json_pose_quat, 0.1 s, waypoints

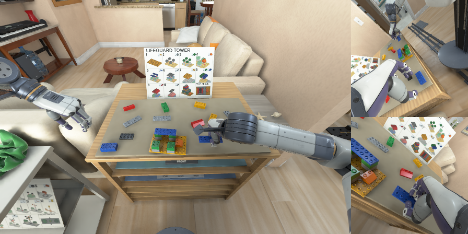R 452 -148 70, 0 0 -100, 100 2 0, 7, tips 18 31 106, 18 62 108, 7 44 68, -10 41 60, -21 40 55. L 438 353 164, 0 0 -100, 0 100 0, 43, tips 15 -18 124, 24 -76 126, 7 -76 125, -10 -40 66, -21 -40 59. Base. Head 0 45. Camera 131 0 521, 71 0 -71, 0 -100 0
{"right": {"position": [0.452, -0.148, 0.070], "rotation": [0.001, 0.699, 0.715, 0.001], "gripper": 0.007, "thumb": [0.018, 0.031, 0.106], "index": [0.018, 0.062, 0.108], "middle": [0.007, 0.044, 0.068], "ring": [-0.010, 0.041, 0.060], "little": [-0.021, 0.040, 0.055]}, "left": {"position": [0.438, 0.353, 0.164], "rotation": [0.002, -0.002, -1.000, 0.001], "gripper": 0.043, "thumb": [0.015, -0.018, 0.124], "index": [0.024, -0.076, 0.126], "middle": [0.007, -0.076, 0.125], "ring": [-0.010, -0.040, 0.066], "little": [-0.021, -0.040, 0.059]}, "base": [0.000, 0.000, 0.000], "head": [0.001, 0.784]}

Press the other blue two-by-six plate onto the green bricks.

{"right": {"position": [0.442, -0.058, 0.080], "rotation": [0.002, 0.688, 0.725, -0.001], "gripper": 0.005, "thumb": [0.018, 0.032, 0.105], "index": [0.018, 0.060, 0.107], "little": [-0.021, 0.040, 0.054]}, "left": {"rotation": [0.002, -0.006, -1.000, 0.003], "gripper": 0.044, "thumb": [0.015, -0.017, 0.124], "index": [0.025, -0.076, 0.126], "middle": [0.007, -0.075, 0.125], "little": [-0.022, -0.039, 0.058]}, "base": [0.000, 0.000, -0.001], "head": [-0.010, 0.784]}
